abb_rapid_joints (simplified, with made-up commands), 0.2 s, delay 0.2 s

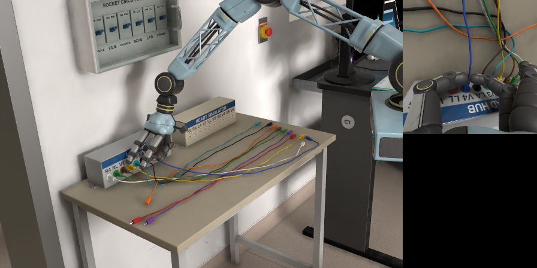R joints 17 59 18 81 -2 32 -80, 891 -12 39, 20 23 -95, 27 92 28, 2, tips 0 -15 158, 30 110 168, 0 10 159, -30 110 168. Torso joints 569. Base. Camera 259 1490 799, 27 -88 -38, -96 -27 -6
MoveAbsJ [17.0,59.0,18.5,81.3,-1.9,31.5,-79.7], v10, fine, tool0;
g_MoveTo 2.1;
Set_thumb [0.0,-15.4,157.9];
Set_index [30.3,109.9,168.3];
Set_middle [0.0,9.9,158.8];
Set_ring [-30.3,109.7,168.5];
Set_torso [568.6];
Set_base [0.0,0.0,0.0];

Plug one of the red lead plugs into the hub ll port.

MoveAbsJ [16.4,56.0,19.4,84.0,-3.1,32.4,-80.9], v150, fine, tool0;
g_MoveTo 15.4;
Set_thumb [0.0,-20.7,158.4];
Set_index [30.3,124.7,157.2];
Set_middle [0.0,18.5,160.2];
Set_ring [-30.3,124.9,157.0];
